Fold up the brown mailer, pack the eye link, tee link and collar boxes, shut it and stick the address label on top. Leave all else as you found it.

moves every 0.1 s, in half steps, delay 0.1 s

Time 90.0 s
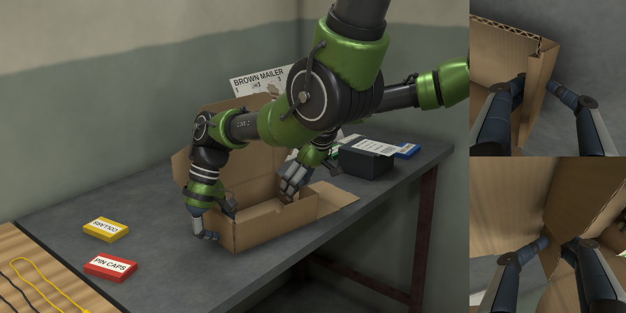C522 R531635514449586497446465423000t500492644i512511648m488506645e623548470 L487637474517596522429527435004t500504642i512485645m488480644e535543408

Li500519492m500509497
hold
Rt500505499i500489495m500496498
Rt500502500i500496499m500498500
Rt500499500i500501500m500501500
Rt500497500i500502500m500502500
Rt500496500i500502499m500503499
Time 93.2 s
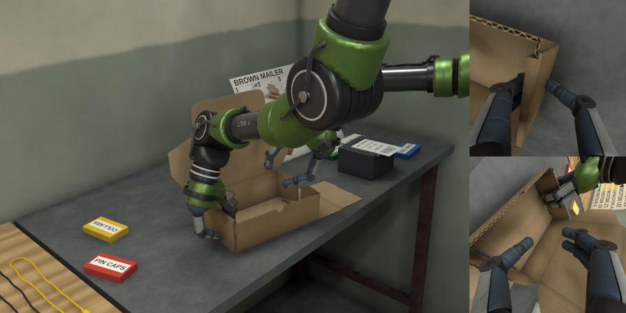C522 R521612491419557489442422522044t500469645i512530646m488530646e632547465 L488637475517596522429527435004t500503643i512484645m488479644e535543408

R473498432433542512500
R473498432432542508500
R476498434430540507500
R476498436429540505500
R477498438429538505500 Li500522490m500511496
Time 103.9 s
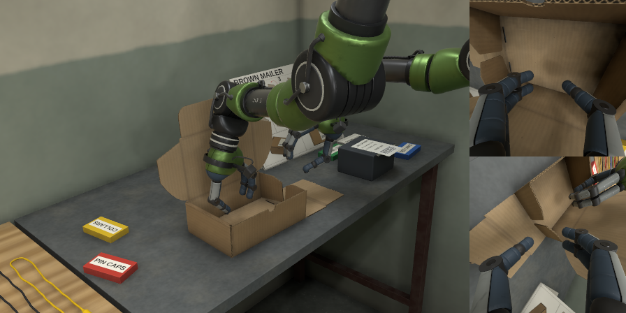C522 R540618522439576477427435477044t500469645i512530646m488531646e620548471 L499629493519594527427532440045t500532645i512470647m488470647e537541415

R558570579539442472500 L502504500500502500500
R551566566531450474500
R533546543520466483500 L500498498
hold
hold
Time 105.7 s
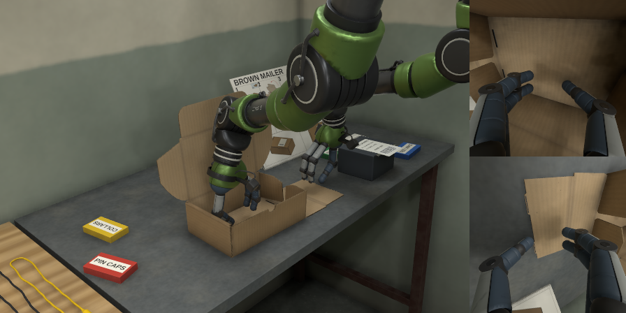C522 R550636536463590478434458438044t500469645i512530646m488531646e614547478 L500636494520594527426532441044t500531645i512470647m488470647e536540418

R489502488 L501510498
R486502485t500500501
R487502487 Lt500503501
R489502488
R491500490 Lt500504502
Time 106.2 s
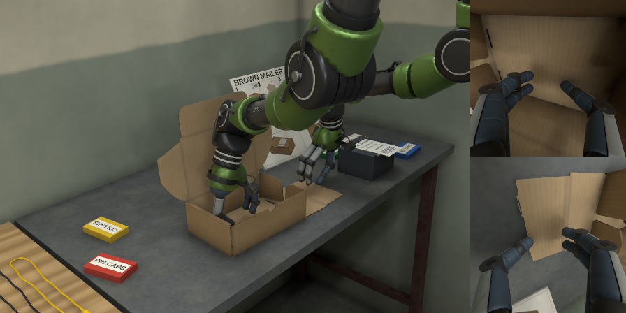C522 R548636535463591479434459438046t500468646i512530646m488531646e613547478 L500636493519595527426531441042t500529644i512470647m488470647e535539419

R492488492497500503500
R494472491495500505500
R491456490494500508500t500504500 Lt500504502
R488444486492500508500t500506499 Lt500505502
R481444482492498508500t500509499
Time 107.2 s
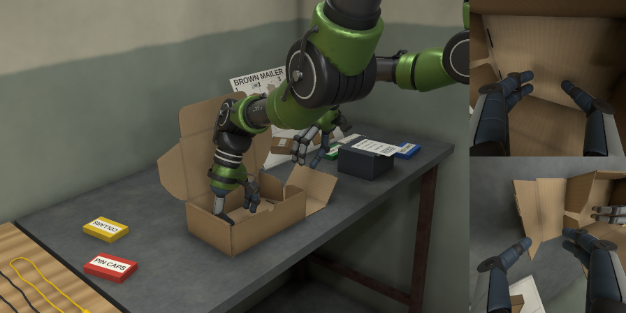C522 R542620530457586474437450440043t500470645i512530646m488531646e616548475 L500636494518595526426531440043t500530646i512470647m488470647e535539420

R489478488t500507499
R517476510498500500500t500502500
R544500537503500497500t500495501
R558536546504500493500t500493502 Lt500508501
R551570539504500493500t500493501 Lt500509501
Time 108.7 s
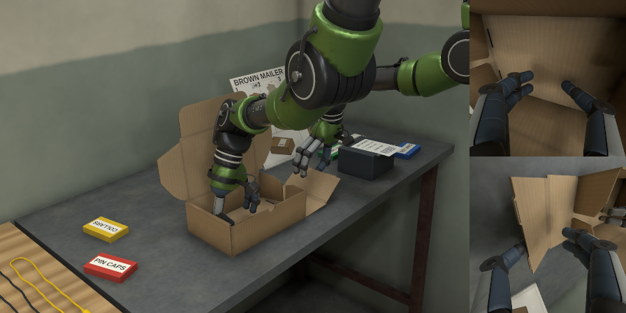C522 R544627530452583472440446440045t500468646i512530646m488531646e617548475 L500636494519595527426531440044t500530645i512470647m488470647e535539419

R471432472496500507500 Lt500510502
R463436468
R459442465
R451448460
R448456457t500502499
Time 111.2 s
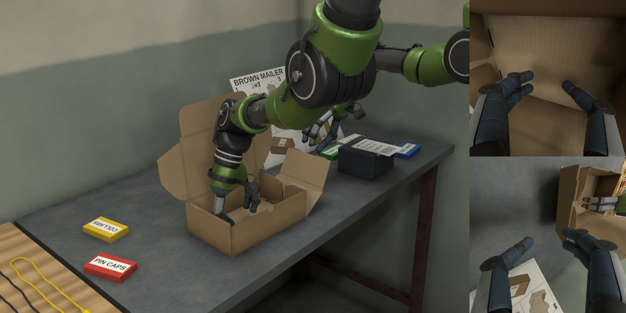C522 R552619543444577470447439441045t500468646i512530646m488531646e617548476 L500636494519595527426531440044t500531645i512470647m488470647e535539419

R500568498
R499536494
R499510496
hold
hold
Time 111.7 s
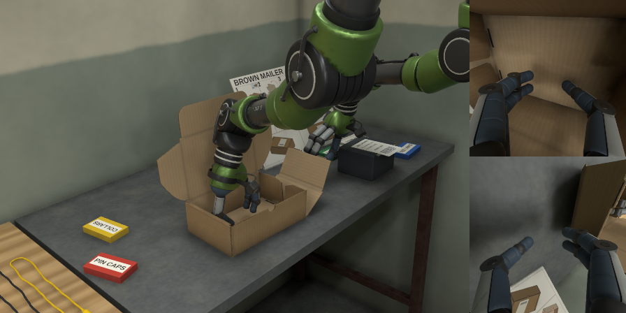C522 R552626542444578470447439441045t500468646i512530646m488531646e616548477 L500636494519595527426531440044t500531645i512470647m488470647e535539419

R484510485502500501500
R471520472503500503500
R457524459505500503500
R454518456505500503500
R454498456
R455480459
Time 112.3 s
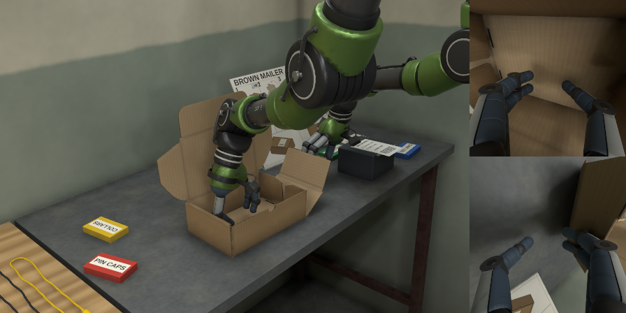C522 R545630536443578472448440439045t500468646i512530646m488530646e617548475 L500636494519595527426531440044t500531645i512470647m488470647e535539419

R454466462500500502500 Lt500511502
R456462461
R456462461
R453464460
R451468458
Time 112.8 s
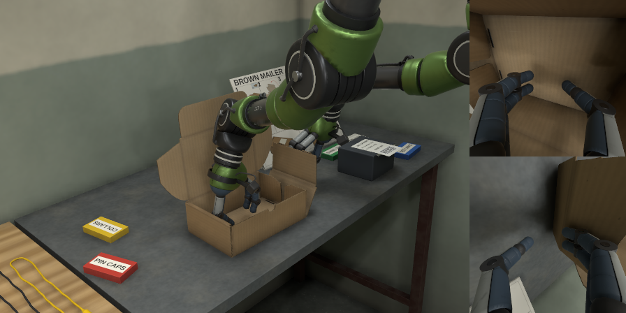C522 R536623528443577473448440439044t500468646i512530646m488530646e618548473 L500636494519595527426531440044t500531645i512470647m488470647e535539420

R450476456
R454488454499498502500
R455500451497498503500i500502501
R457510451498500500500
R462514454503502495500i500503501
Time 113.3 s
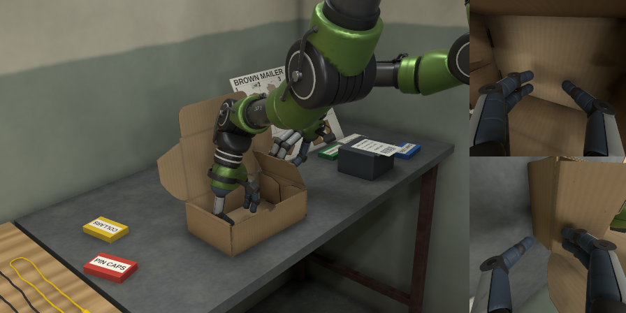C522 R526620518442576472449439439043t500468646i512527646m488530646e617548474 L500636494519595527426531440044t500531645i512470647m488470647e535539420

R469516464514504482500i500505501
R477516475527508469500
R482528486532510463500i500504501
R487544491530510464500
R492560494523508474500i500501501
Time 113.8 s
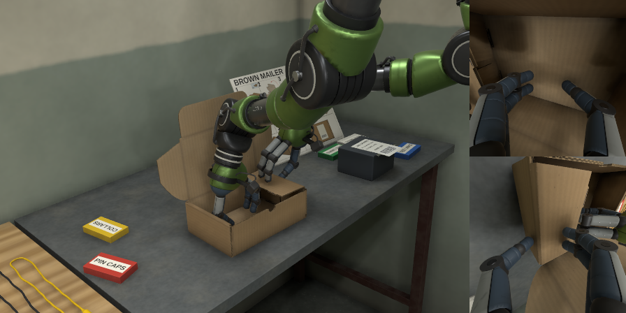C522 R521625513457589488436460434046t500468646i512533647m488530646e610547475 L500636494519595527426531440044t500531645i512470647m488470647e535539420

R495562497515504484500
R500546498508502492500i500498500
Ri500497500
Rt500501500i500496500
Ri500496500
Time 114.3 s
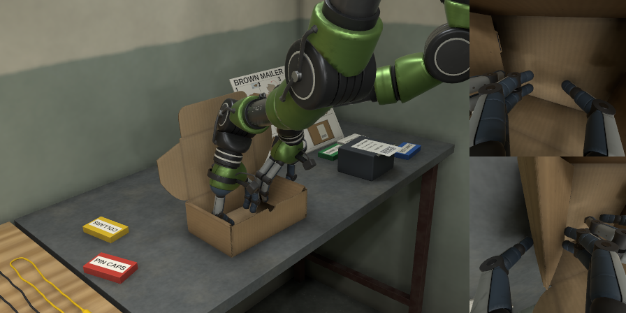C522 R520634513464593495432470433046t500468646i512533647m488530646e605547477 L500636494519595527426531440044t500531645i512470647m488470647e535539419

hold
Rt500501499i500497499
Rm500496500
R500500500496500501500i500499499
R500500502492498502500m500496500 Lt500512502
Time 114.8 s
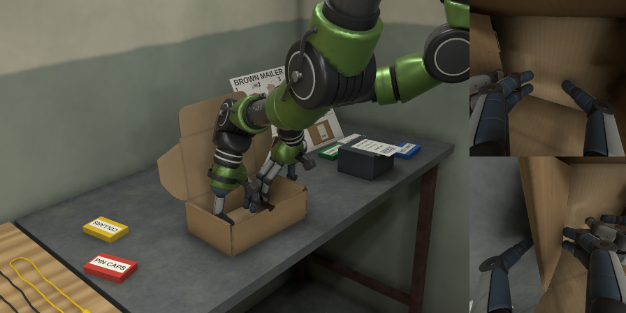C522 R520634513464593495432470433044t500468645i512531647m488528646e605547477 L500636494519595527426531440044t500531645i512470647m488470647e535539419

R503500505488498503500t500500501m500499500
R506500507488498503500t500512497i500490498m500491498
R506500509488500503500t500524492i500480495m500481495
R506500509490498500500t500532486i500473492m500473491
R506500507488498501500t500526488i500479493m500479492
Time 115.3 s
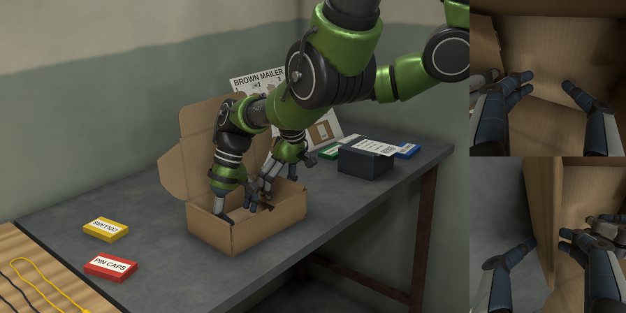C522 R522634514462592486433463435020t500480642i512518644m488517644e605546478 L500636494519595527426531440044t500531646i512470647m488470647e535539419

R503498505488498503500t500526488i500482494m500480492
R503496505488500503500t500523490i500483494m500480492
R503496505488500503500t500522491i500483494
R503496505488500503500t500521491i500483493m500480492
R506498507488500503500i500482493m500479491 Lt500512501
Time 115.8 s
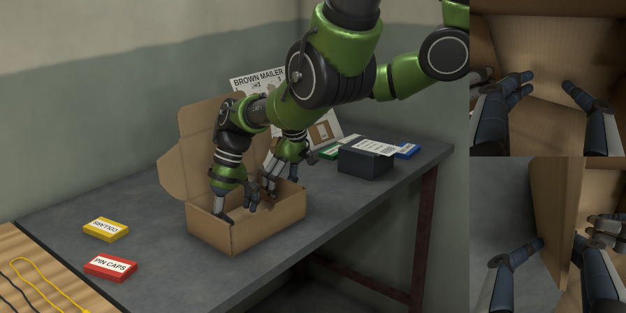C522 R523635515461590478435457438009t500487641i512514644m488513644e604546479 L500636494518595527426531440044t500531646i512470647m488470647e535539419

R506498507488500503500t500521491i500482492m500478490
R506498507488500503500i500481491m500477489
R505496505489500505500
R505494505488500509500
R507492502489500513500i500480490m500476488
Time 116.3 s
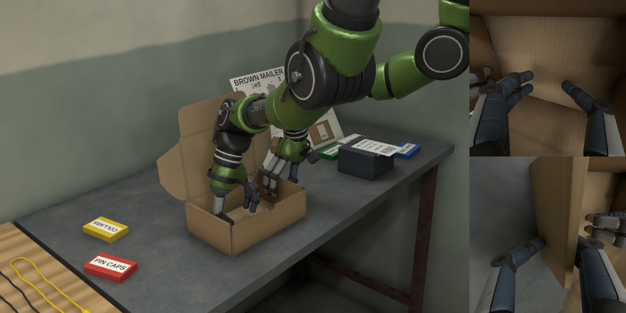C522 R523635516459586471436450441006t500490641i512513645m488513645e604546481 L500636494519595527426531440044t500531645i512470647m488470647e535539419

R507492502489500513500
R507494502492500510500
Lt500513502
R502494501497500503500
R502494501498500500500
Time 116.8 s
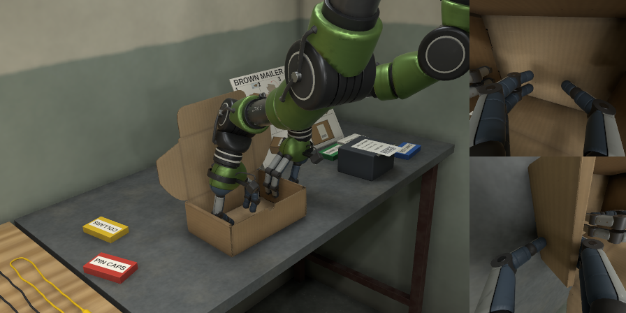C522 R523635516454582467440444443007t500490641i512514646m488513646e605546481 L500636494519595527426531440044t500530645i512470647m488470647e535539419

R502496500502500493500
R502500500509502487500t500518491i500478488m500475486
R500504498514502482500 Lt500514502
R500506498516502480500
R500506498514502482500
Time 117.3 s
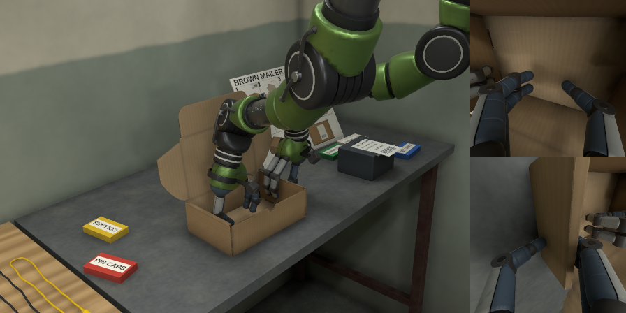C522 R523636516463589475434455439004t500490641i512511644m488511644e603546481 L500636494519594527426532441044t500531645i512470647m488470647e535539419

R500504498511502485500t500518492i500481490m500478489 Lt500513502
hold
hold
R502506500
hold
hold
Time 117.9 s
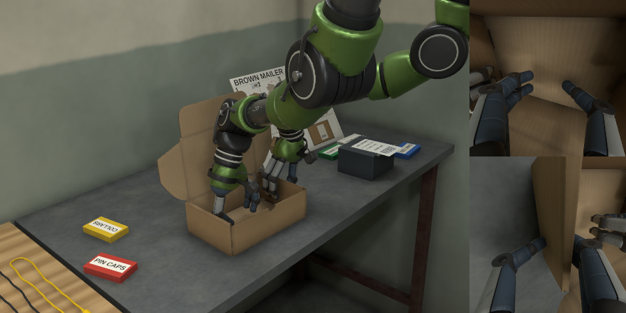C522 R523636516467592478432461438003t500490641i512511644m488511644e600545481 L500636494519594527426532441045t500531646i512470647m488470647e535539420

L502478493
L502444493
L501412494
L501402498503496497500t500494499
L511424495507478486500t500489498
L523452494512458472500t500489498
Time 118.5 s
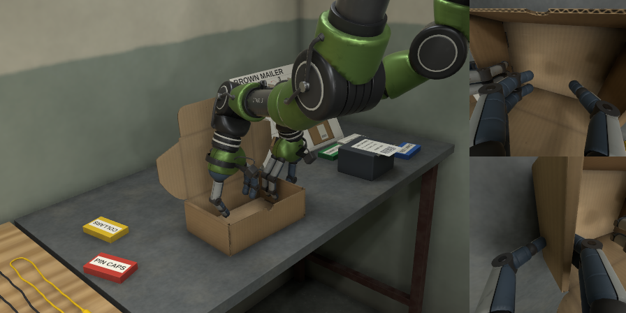C522 R523636516467592478432461438003t500490641i512511644m488511644e601545481 L500623493519594528427533440053t500540647i512470647m488470647e538543412

L531474492513442462500
L535482492514436457500
Rt500517493i500481490m500478489 L537484493514436455500
L541484492511436454500
L544484494507438451500
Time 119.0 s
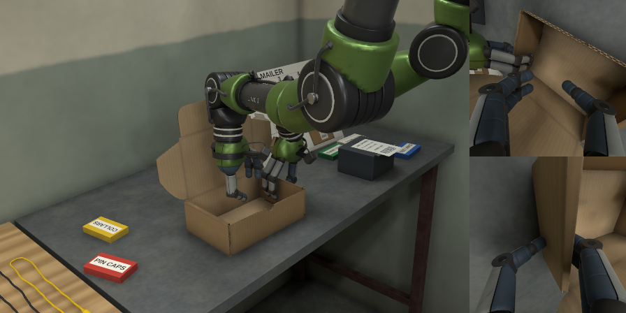C522 R523636516467592478432461438004t500490642i512511644m488511644e601545481 L507617493528583548470555422045t500531645i512470647m488470647e539545405

L546484493504440450500
L548486493501442446500
L547486491501444444500
L547488491498446443500
L547490491496448441500
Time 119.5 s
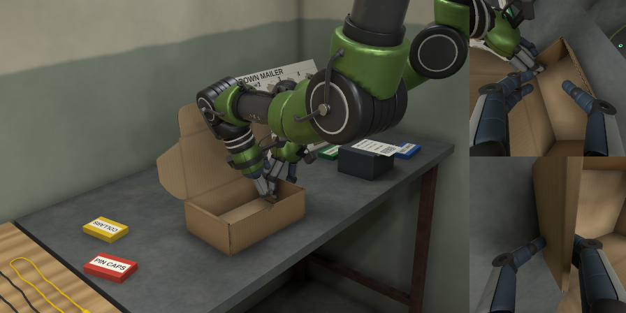C522 R523636516467592479432461438004t500490642i512511644m488511644e601545481 L517613492532570563528557423045t500531645i512470647m488470647e542546399

L547492491492450440500
L545494491489450439500
L541496492489452439500
L541498492489454437500
L539498493489456437500
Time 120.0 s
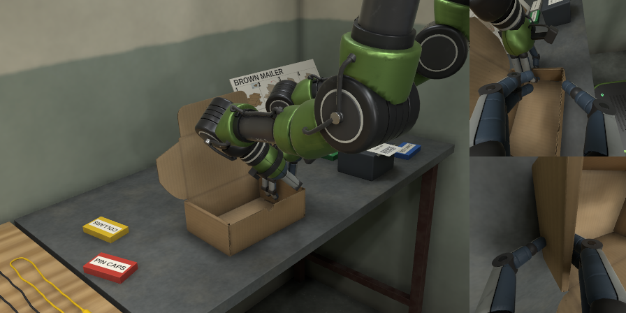C522 R523636516467592479432461438004t500490642i512511644m488511644e601545481 L527612490536558573578525442045t500531645i512470647m488470647e544547395

L537500493487456437500
L535502492487456437500
L535504492489456437500
L535506492491454436500
L535508490492456440500
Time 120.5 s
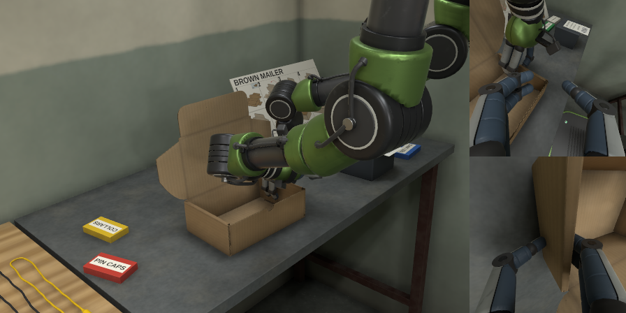C522 R523636516467592479432461438004t500490642i512511644m488511644e600545481 L534612489536549579593484468045t500531645i512470647m488470647e547547390

Rt500516492i500480489m500478488 L525506492494468458500
hold
hold
hold
hold
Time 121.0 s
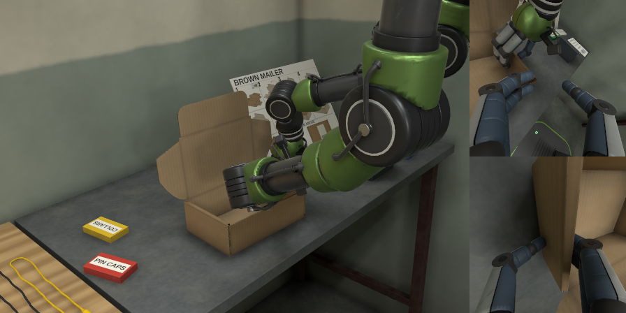C522 R523636516467592479432461438003t500490642i512511644m488511644e600545481 L538613488532544584591462485045t500531645i512470647m488470647e549548388

hold
Rt500514495i500482490m500480491 L505502521
Rt500508498i500486492m500485493 L506504544
Rt500504500i500490495m500488495 L509506564500502500500
Rt500502500i500492496m500490496 L507508564
Rt500501501i500493497m500492497 L505514546
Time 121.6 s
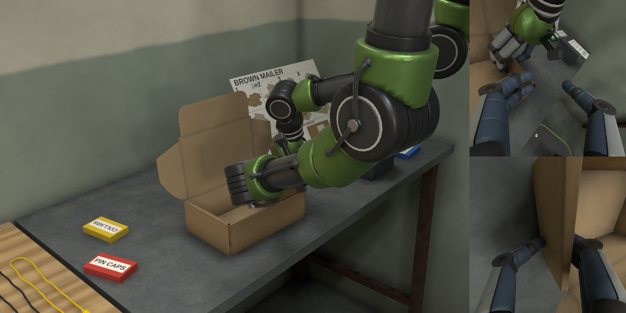C522 R523636516467592479432461438005t500489643i512511644m488511644e600545481 L539614497533544584591462484045t500531645i512470647m488470647e545547394

Rt500500501i500494497 L503518522
Rt500499501i500495497m500493497 L501518504
Ri500496498 L501516498
Ri500497498m500494497 L501516498
Ri500498499m500495498 L503518497m500498501
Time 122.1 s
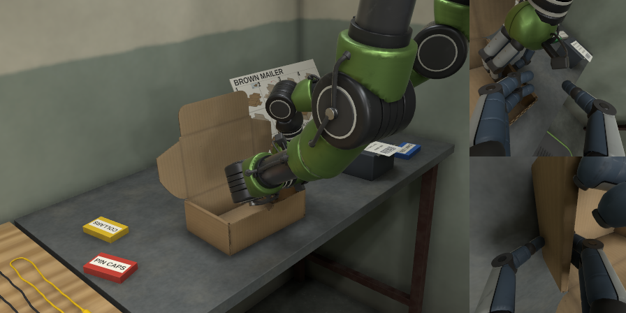C522 R522636516467592478432461438007t500487643i512511644m488511644e600545481 L539616500533543584591462484043t500531645i512470647m488473646e542546399

Rt500502500i500496499m500494498 L505520495m500496501
Ri500497499 L507522494m500494502
L508522492m500491502
L508524492m500490503
Rm500494498 L508526492m500487503
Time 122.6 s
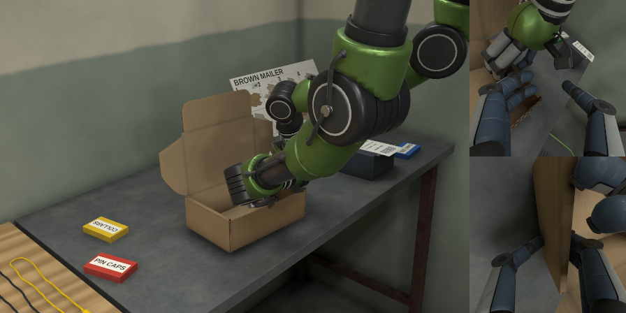C522 R523636516467592478432461438007t500487644i512511644m488511644e600545481 L538617501532543585592464484041t500531645i512470647m488477644e541546400

L510528489m500486504
Ri500497499 L510526489m500483504
Lm500481504
Lm500479504
Lm500477505
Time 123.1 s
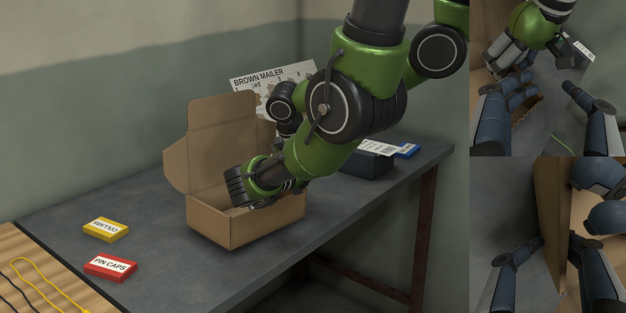C522 R523636516467592478432461438007t500487644i512511644m488510645e600545481 L538618501532542585592464483040t500531645i512470647m488479644e541546401

Lm500475505
Lm500473504
Lm500471504
Rm500496499 L510522491m500470504
Rt500501500i500499500m500498500 L510514491m500468504
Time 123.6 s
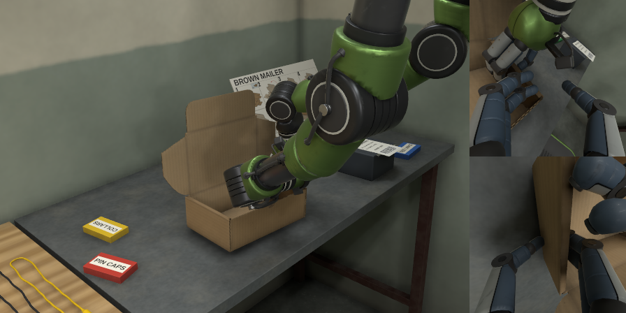C522 R523636516467592478432461438007t500487644i512511644m488511645e600545481 L538618500532543585592464483041t500531645i512470647m488478644e541546401

Rt500499500i500501500m500501500 L510504491m500467504
Rt500498500i500502500m500502500 L509494494m500466503
Rt500496500i500503500m500503499 L507488496m500467502
Rt500495500i500504500m500504500 L504484499
Rt500487501i500514501m500514501 L501484496
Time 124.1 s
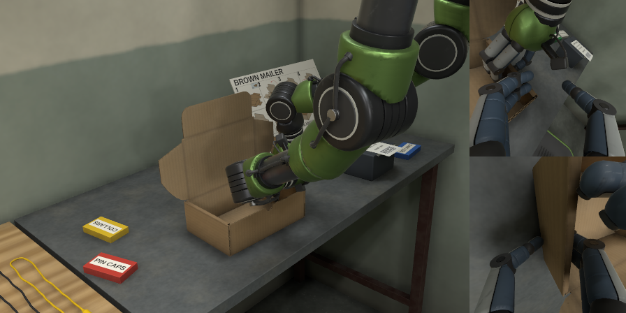C522 R523637516467592478431461439016t500482644i512515645m488515645e600545481 L539615500533544583591463484055t500531645i512470647m488450649e543547397

Rt500487501i500514501m500515501 L499486478m500495499
Rt500489501i500512501m500512501 L495488454m500519499
Ri500506501 L493488438m500524498
Ri500503501m500503501 L492490434m500519498
L495492454
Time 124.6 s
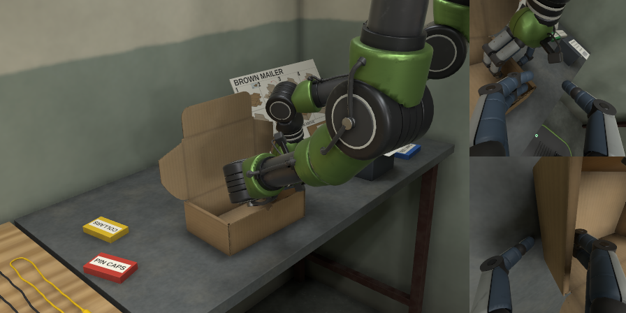C522 R523636516467592478431461439042t500470645i512529646m488529646e601545481 L538613491533544583591462484046t500531645i512470647m488466647e548548390

Rm500501500
R500500500 L501500494
hold
hold
hold
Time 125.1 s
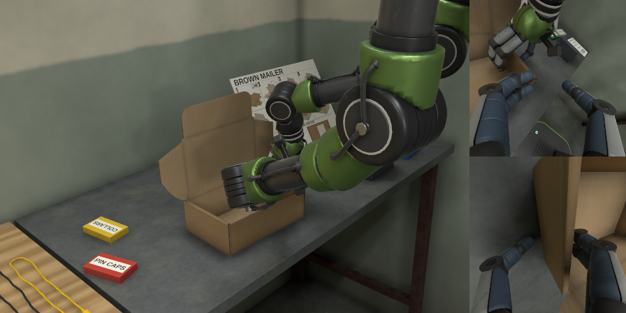C522 R523636516467592478431461439043t500470645i512530647m488530646e600545481 L537613488533544583591462484045t500531645i512470647m488470646e549548388

Rt500499501
hold
R504500499
hold
hold
Rt500498500
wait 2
R501468498t500489500i500508500m500508500 L492502475500510516500t500509500i500491500m500491500
R501434498t500478499i500516500m500516500 L484504450498520535500t500517500i500483500m500483500
R500404498t500477499i500520500m500520500 L472508428497528548500t500519500i500480500m500480500
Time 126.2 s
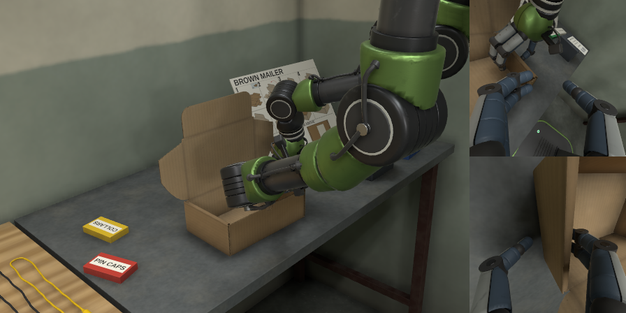C522 R523632516467592478431461439058t500460646i512536647m488536647e602546480 L536613485533547582593469480059t500539645i512463647m488463647e550548387

R503402497500504502500t500487500 L467510424494530553500m500486500
R517426494498526509500 L459514424492528553500
R532454494496550517500 L451516423490528554500
R542474496495568524500t500501500 L442516423490528552500
R544478502494576524500 L436516421490528552500
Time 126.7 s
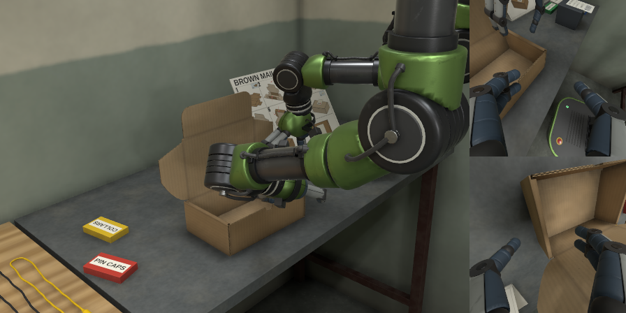C522 R528617516454588488421453460086t500447646i512550647m488550646e613548475 L525617467527564571591507459085t500552645i512449647m488449647e555548382

R541474509494578524500 L431516420488528552500
R536472514493580522500 L426518417488528552500
R534472521493580520500 L422518416485530549500
R533474525490580519500 L420516416485532547500
R532474531488578519500 L420514416484534543500
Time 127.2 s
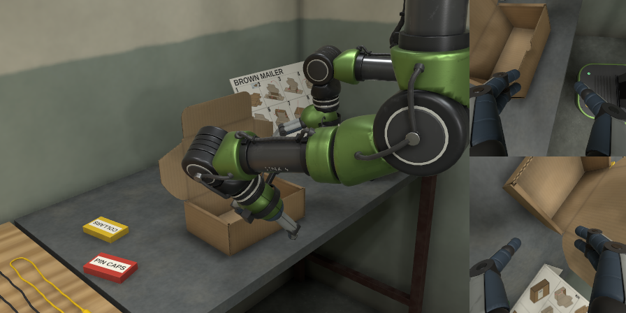C522 R534612519442580513420441507085t500448645i512550647m488550646e625548468 L511620450517577561575530441085t500552645i512449647m488449647e557548381

R531476536488578517500 L422514414483534541500
R530478538487578515500 L425512411483534539500
R528482540485580516500 L428512408480534538500
R529486542485580514500 L432510405477536534500
R529488544483580514500 L434508405476538530500
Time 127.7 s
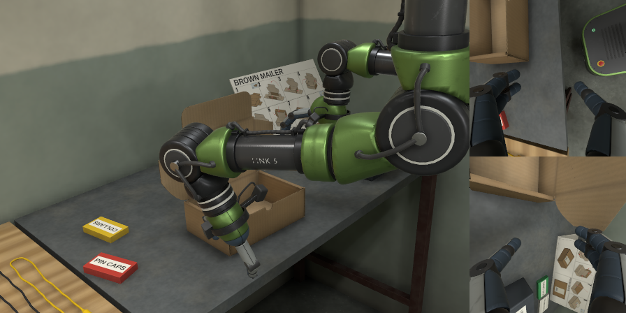C522 R541607529449576540450436558085t500448645i512550647m488550646e629547464 L493624429507589546544538419085t500552645i512449647m488449647e557548381

R529492544481578513500 L435506403474538529500
R527494545481578513500 L441506401474538527500
R527498545478578511500 L444504398471536526500
R527500545478578510500 L446504398469536524500
R527502543476578510500 L449502399466538523500
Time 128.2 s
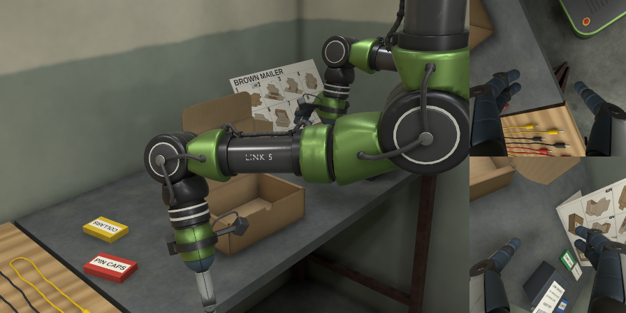C522 R546607539467579552493444582085t500448645i512550647m488550646e626547465 L481625409501596528517528405085t500552645i512449647m488449647e558548382

R526504541476578510500 L450502403466538523500
R526506539476576510500 L454504412468538522500
R524506539474576510500 L457506424472534521500
R524508538473576509500 L471504449479524515500
R523508534473572509500 L486502475
